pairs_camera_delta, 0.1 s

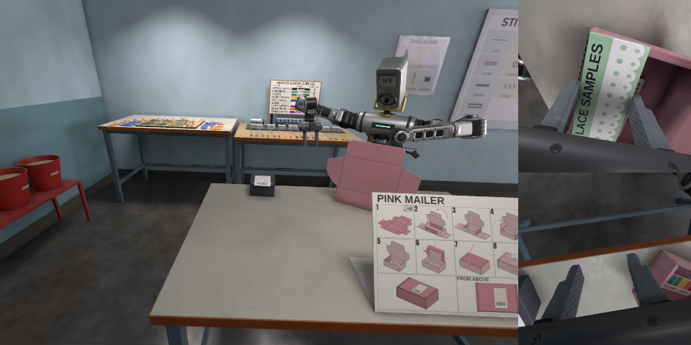R 280 -156 1253, 8 95 31, 99 -10 7, 50. L 592 33 1075, -3 92 39, -49 33 -81, 53. Base. Camera 541, 4 -92 -39

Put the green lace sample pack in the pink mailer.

R: position x=+0 y=+0 z=+0 rotation rx=+0.0 ry=+0.0 rz=-0.1 | L: position x=-62 y=-1 z=-3 rotation rx=-0.2 ry=+2.1 rz=+1.5 grip=-12 | base forward=+0 left=+0 turn_left=+0.0
